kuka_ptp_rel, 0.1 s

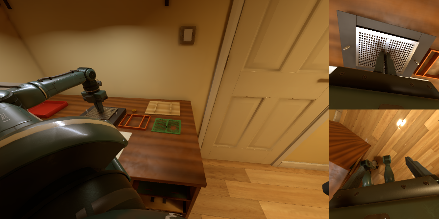R joints 111 45 -89 114 -70 98 -109, 384 -162 167, 0 0 -100, 0 -100 0, 110. L joints 82 112 -83 81 93 -90 5, 202 695 51, 0 0 -100, 59 -81 0, 5. Torso joints 247. Base. Head 45 34. Camera 92 63 413, 59 58 -56, 71 -71 0

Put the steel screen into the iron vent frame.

L: PTP_REL {A1 -0.04, A2 -0.03, A3 -0.39, A4 -0.02, A5 0.08, A6 0.42, A7 0.00}
L: GRIP(0.0)
